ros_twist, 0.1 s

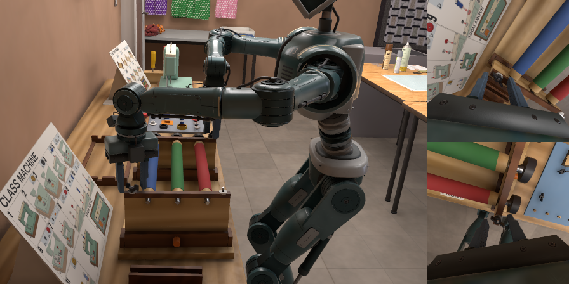R 348 93 182, 1 1 -100, 63 -78 0, 41. L 491 490 181, 0 -1 -100, -85 -53 0, 42. Base. Camera 239 1362 651, 7 -93 -37, -99 -10 5

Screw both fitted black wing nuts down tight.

right_twist: {linear: {x: -0.001, y: -0.006, z: -0.001}, angular: {x: -0.05, y: 0.01, z: 2.04}}
right_gripper: {position: 0.041}
left_twist: {linear: {x: -0.001, y: -0.001, z: 0.000}, angular: {x: 0.02, y: -0.03, z: 2.16}}
left_gripper: {position: 0.042}
cmd_vel: {linear: {x: 0.000, y: 0.000}, angular: {z: 0.00}}
